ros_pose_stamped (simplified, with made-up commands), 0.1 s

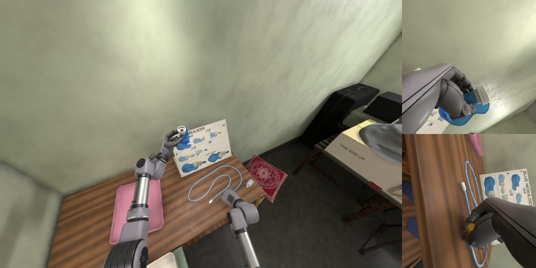R 509 -255 19, 38 -39 -84, 71 71 0, 6, tips 16 34 124, 21 55 124, 5 55 126, -12 43 56, -28 40 51. L 751 -25 379, 18 -91 37, -98 -20 -1, 22, tips 9 -25 124, 22 -61 124, 5 -62 124, -12 -44 56, -28 -40 51. Base. Head -13 44. Camera 240 -18 866, 70 -16 -70, -22 -98 0
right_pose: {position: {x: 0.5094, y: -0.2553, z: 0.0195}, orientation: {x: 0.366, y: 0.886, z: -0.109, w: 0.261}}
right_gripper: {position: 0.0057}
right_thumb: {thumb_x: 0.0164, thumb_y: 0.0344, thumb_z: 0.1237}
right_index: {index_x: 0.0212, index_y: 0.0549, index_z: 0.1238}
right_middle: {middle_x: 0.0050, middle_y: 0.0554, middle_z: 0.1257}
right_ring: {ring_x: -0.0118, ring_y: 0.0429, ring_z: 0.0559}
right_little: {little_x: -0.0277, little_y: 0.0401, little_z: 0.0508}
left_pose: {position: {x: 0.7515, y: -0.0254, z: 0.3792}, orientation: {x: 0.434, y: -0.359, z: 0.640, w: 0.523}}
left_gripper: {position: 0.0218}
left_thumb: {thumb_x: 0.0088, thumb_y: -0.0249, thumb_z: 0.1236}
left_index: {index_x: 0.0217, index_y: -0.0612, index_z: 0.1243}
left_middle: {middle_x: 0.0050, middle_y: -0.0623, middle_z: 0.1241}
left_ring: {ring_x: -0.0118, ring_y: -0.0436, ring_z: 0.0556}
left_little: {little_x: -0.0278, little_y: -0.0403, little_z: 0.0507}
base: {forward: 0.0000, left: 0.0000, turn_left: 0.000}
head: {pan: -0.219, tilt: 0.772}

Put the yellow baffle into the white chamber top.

right_pose: {position: {x: 0.5095, y: -0.2552, z: 0.0195}, orientation: {x: 0.366, y: 0.886, z: -0.109, w: 0.261}}
right_gripper: {position: 0.0181}
right_thumb: {thumb_x: 0.0164, thumb_y: 0.0264, thumb_z: 0.1237}
right_index: {index_x: 0.0222, index_y: 0.0629, index_z: 0.1248}
right_middle: {middle_x: 0.0050, middle_y: 0.0644, middle_z: 0.1247}
right_ring: {ring_x: -0.0118, ring_y: 0.0419, ring_z: 0.0589}
right_little: {little_x: -0.0277, little_y: 0.0391, little_z: 0.0528}
left_pose: {position: {x: 0.7515, y: -0.0254, z: 0.3793}, orientation: {x: 0.434, y: -0.359, z: 0.640, w: 0.523}}
left_gripper: {position: 0.0066}
left_thumb: {thumb_x: 0.0129, thumb_y: -0.0441, thumb_z: 0.1186}
left_index: {index_x: 0.0208, index_y: -0.0496, index_z: 0.1198}
left_middle: {middle_x: 0.0050, middle_y: -0.0536, middle_z: 0.1203}
left_ring: {ring_x: -0.0117, ring_y: -0.0432, ring_z: 0.0555}
left_little: {little_x: -0.0273, little_y: -0.0395, little_z: 0.0514}
base: {forward: 0.0000, left: -0.0002, turn_left: 0.000}
head: {pan: -0.217, tilt: 0.773}
